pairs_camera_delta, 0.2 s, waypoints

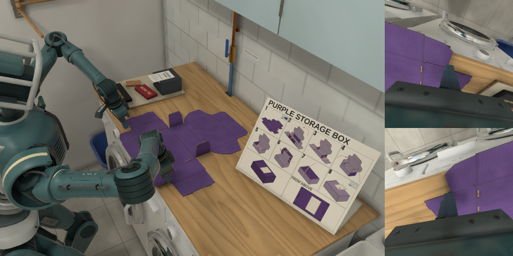R -88 182 1308, 22 69 70, -44 -57 70, 0. L -289 -11 1554, 21 70 69, -57 -49 66, 0. Base. Camera 980, 0 -79 -61

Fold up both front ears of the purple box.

R: position x=-2 y=+18 z=-1 rotation rx=-0.5 ry=-2.9 rz=-3.5 | L: position x=+0 y=+6 z=+22 rotation rx=+1.5 ry=+3.2 rz=+2.4 grip=+1 | base forward=+0 left=+0 turn_left=+0.0
